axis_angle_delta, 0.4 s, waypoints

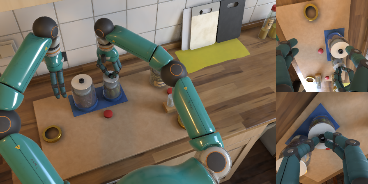R 610 -45 155, -2 -3 -100, -65 -76 4, 11, tips 0 -15 145, 12 13 147, -12 13 147. L 535 160 261, 0 0 -100, 98 -19 0, 107, tips 0 63 146, 12 -61 147, -12 -62 147. Base. Camera -185 160 1021, 59 -25 -77, -37 -93 2

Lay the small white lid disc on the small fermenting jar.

right position: 0.0 0.0 -0.4; rotation: -0.46 0.83 -0.32 0.1; gripper: 1.7; thumb: 0.0 -0.4 0.1; index: 0.0 0.4 0.0; middle: 0.0 0.4 0.0
left position: 0.0 0.0 0.0; thumb: 0.0 0.0 0.0; index: 0.0 0.0 0.0; middle: 0.0 0.0 0.0
base: 0.0 0.0 0.0
